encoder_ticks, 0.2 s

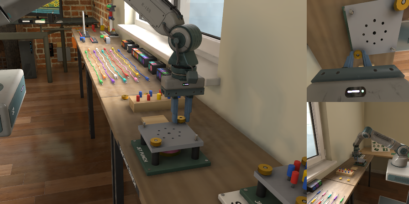R joints -17 60 -48 89 52 55 43, 617 -133 80, 0 0 -100, -100 2 0, 25. Torso joints 529. Base. Camera 327 -883 428, 25 90 -35, 96 -26 2
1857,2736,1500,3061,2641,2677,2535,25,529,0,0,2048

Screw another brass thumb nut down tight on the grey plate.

1833,2763,1452,3060,2690,2706,2811,0,529,0,0,2048
